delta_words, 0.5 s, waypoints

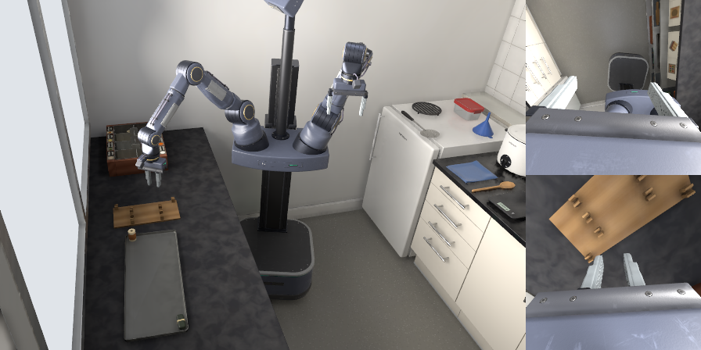R -407 1126 1588, 0 100 0, -97 0 24, 31. L 342 731 1541, 0 100 0, -100 0 2, 110. Base. Camera 1248, 3 56 83, 100 -5 0

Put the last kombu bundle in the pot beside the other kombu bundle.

R right 73 down 27 near 195 ccw 31 L right 0 B500500500
